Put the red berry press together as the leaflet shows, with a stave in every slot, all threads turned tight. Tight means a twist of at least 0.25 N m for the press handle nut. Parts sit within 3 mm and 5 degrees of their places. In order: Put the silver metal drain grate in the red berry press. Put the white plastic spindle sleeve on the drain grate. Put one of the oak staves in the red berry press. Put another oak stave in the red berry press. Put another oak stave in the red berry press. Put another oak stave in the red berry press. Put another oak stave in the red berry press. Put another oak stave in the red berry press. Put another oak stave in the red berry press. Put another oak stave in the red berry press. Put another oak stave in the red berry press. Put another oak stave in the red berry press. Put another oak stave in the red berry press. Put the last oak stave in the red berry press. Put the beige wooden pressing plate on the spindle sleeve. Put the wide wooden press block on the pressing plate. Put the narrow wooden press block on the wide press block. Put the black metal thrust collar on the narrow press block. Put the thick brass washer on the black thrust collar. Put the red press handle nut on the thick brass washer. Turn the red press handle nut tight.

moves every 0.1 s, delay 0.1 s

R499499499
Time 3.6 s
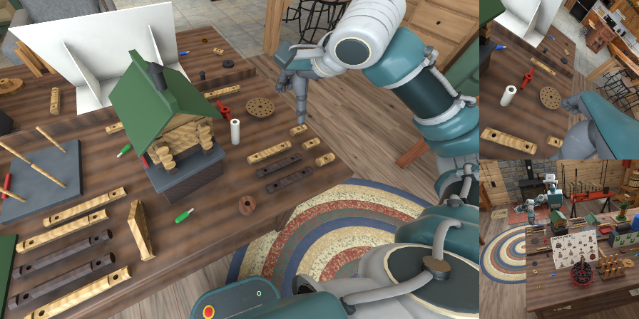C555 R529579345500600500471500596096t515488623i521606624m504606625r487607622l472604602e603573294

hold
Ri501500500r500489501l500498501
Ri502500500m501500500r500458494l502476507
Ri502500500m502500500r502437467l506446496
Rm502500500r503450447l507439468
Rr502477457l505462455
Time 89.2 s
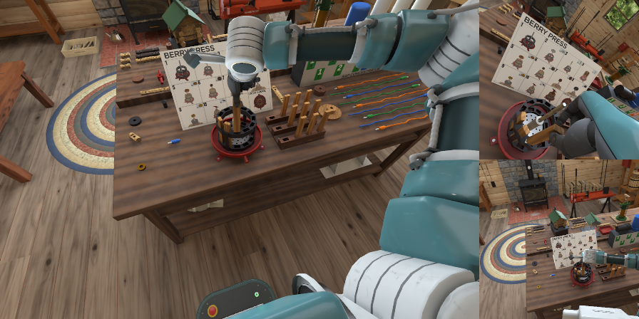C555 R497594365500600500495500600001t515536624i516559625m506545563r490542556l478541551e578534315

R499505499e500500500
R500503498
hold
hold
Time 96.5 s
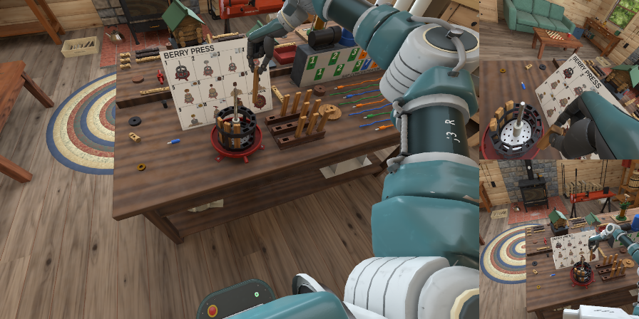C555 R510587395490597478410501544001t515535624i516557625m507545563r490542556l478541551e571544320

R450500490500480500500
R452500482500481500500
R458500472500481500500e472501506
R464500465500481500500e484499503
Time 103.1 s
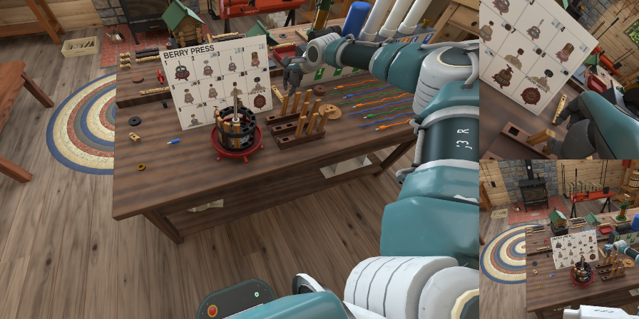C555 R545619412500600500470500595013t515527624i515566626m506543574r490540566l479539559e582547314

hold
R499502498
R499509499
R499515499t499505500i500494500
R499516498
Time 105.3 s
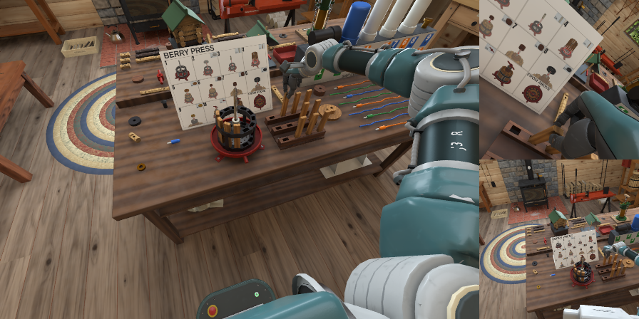C555 R545621412500600500470500595001t515534624i516556626m506544565r490541558l479540553e582548315

R491450490500497500500
R482456480500495500500
R475467471500494500500m500500499r499502499l500501500
R469477465499494500500e509485490
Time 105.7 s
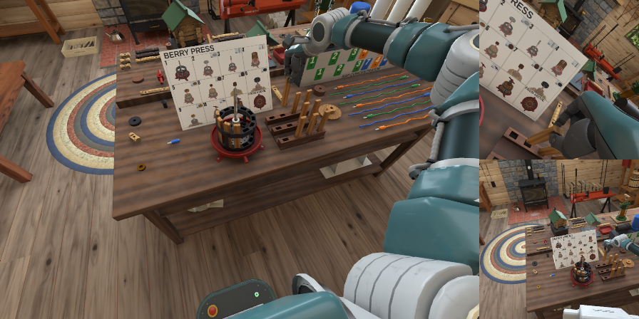C555 R542602408500600500466500594001t515534624i516556626m506545564r490542556l478541551e586540311

R466484462499495500500
R464485462500495500500
R465486462500494500500
R465485461499494500500e503490494
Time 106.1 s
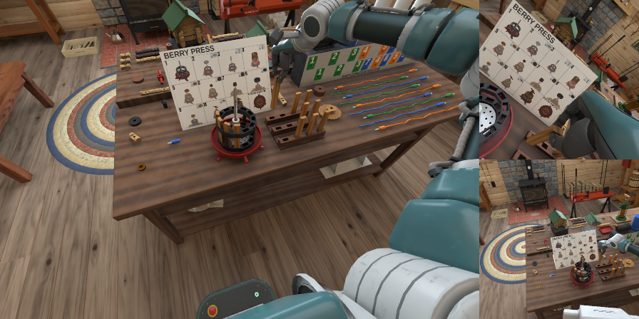C555 R529594394500600500459500591001t515534624i516556626m506545563r490543555l478542551e590534307

R465485461499495500500e500489496
R464486461500495500500e499490497
R465490462500494500500e498493499
R467494464500494500500e496492500
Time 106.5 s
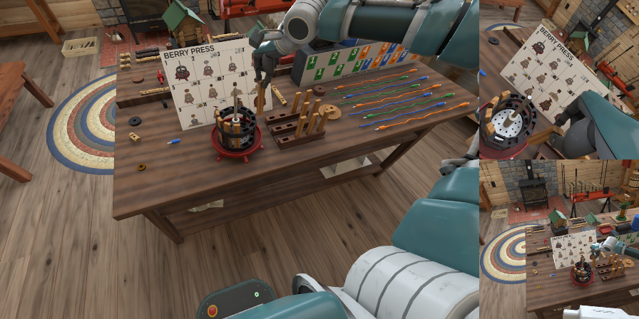C555 R514588378500600500452500588001t515534624i516556626m506545563r490543555l478542551e590530305

R476505473499496500500
R487516485499497501500
R496516494
R499507498500499500500
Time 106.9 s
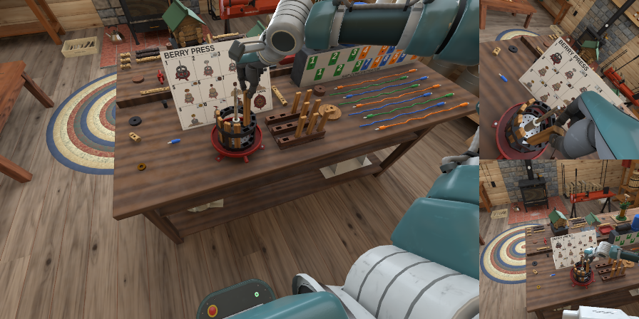C555 R504590368500600499446501584001t515534624i516556626m506545563r490543555l478542551e589528306

hold
hold
hold
hold
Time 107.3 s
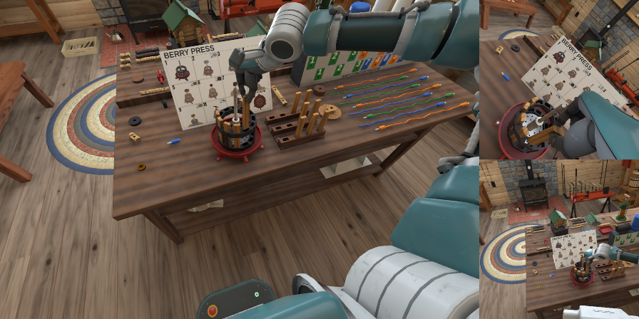C555 R504592367500600499446501584001t515534624i516556626m506545563r490543555l478542551e589529306

R500499500
Rt502511497
hold
hold
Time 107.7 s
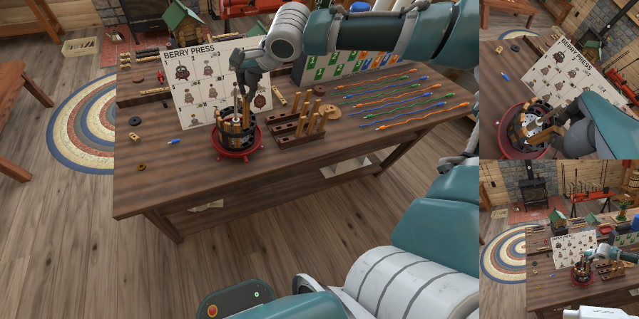C555 R504592368500600499446501584001t515534624i516557626m506545563r490543555l478542551e589529306

R500502498
R500505498
R500506498
R500506498
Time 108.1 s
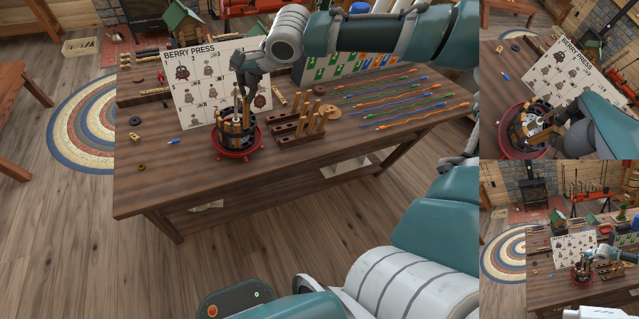C555 R504593368500600499446501584001t515535624i516557626m506545563r490543555l478542551e589529306

R499506498
R499506498
hold
hold
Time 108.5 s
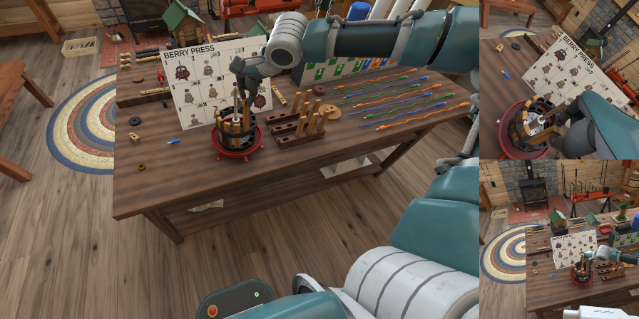C555 R504595367500600499446501584001t515535624i516557626m506545563r490543555l478542551e589530306

hold
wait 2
R499513498501502500500e501511503
R499528498501504500500e500518506
R500537498501504500500e498518507
